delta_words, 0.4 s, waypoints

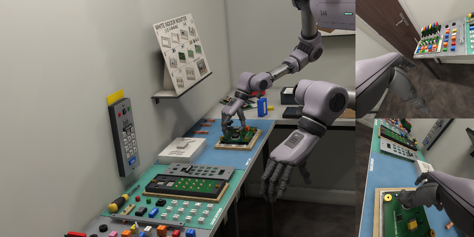R 176 637 1755, 0 100 0, -88 0 -48, 22, tips 51 43 111, 26 103 118, 5 55 109, -11 41 88, -27 37 70. L 204 483 909, 0 100 0, 93 0 36, 96, tips 15 12 123, 26 -105 124, 5 -106 125, -16 -106 122, -40 -102 103. Base. Camera 706, -3 30 95, 99 11 0

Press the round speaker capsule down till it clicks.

R right 0 open 8t509557467i504539481m500593498r492596518l483580520 B500500500
